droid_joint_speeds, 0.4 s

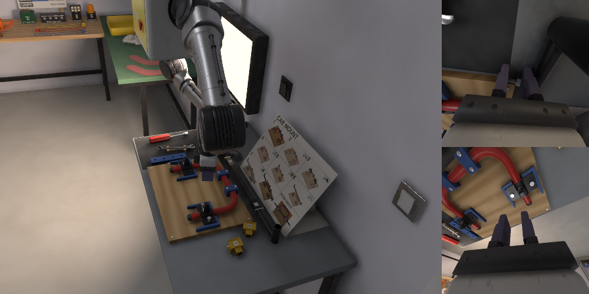R joints -26 70 -57 132 6 -60 97, 57 -320 207, 0 0 -100, -35 -94 0, 23. L joints 6 13 -70 78 12 -68 -26, 215 29 23, 0 0 -100, 100 -3 0, 25. Torso joints 705. Base. Camera -266 -1189 993, 31 75 -58, 94 -35 6

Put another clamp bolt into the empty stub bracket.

[0.00, 0.00, 0.00, 0.00, 0.00, 0.00, 0.00, 0.75, -0.07, 0.12, -0.17, 0.49, -0.09, -0.32, -0.07, 1.00, 0.000, 0.000, 0.000, 0.000]
